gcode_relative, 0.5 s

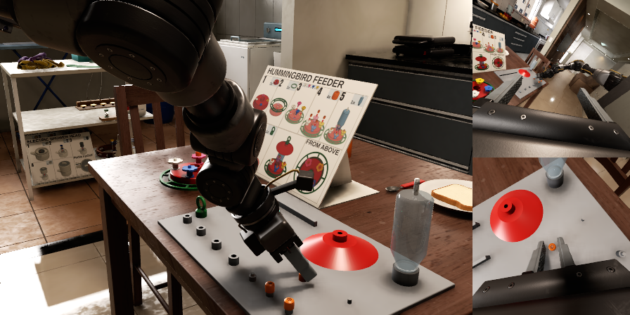R 518 -576 32, 48 -34 -81, -58 -82 0, 24. L 443 97 411, 11 -99 -7, -92 -13 36, 110. Base. Camera -30 -921 422, 71 63 -31, 67 -75 0

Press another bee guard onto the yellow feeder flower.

T1 G91 G1 X0.2 Y0.6 Z-4.6 A0.0 B0.0 C0.0 S0.5
